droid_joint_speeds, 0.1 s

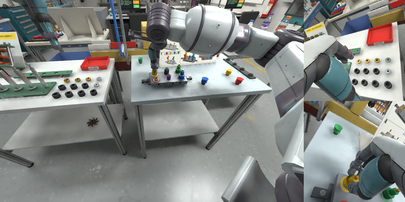R joints 121 73 -75 123 56 -100 88, 675 -414 77, 0 -1 -100, 72 -70 1, 12, tips 20 41 153, 34 74 154, 8 74 153. L joints 138 24 -74 99 68 -98 70, 768 -45 265, 0 0 -100, -100 0 0, 119, tips 22 14 152, 30 -130 154, 6 -130 154. Torso joints 286. Base. Camera 240 -51 378, 55 -44 -71, -62 -78 0

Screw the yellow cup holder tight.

[-0.04, 0.37, 0.01, 0.04, 0.23, 1.09, -1.43, 0.80, 0.005, -0.051, 0.002, 0.000, 0.038, -0.002, 0.000, 0.052, 0.003, 0.00, 0.00, 0.00, 0.00, 0.00, 0.00, 0.00, 0.00, 0.000, 0.000, 0.000, 0.000, 0.000, 0.000, 0.000, 0.000, 0.000, 0.002, 0.000, 0.000, 0.00]
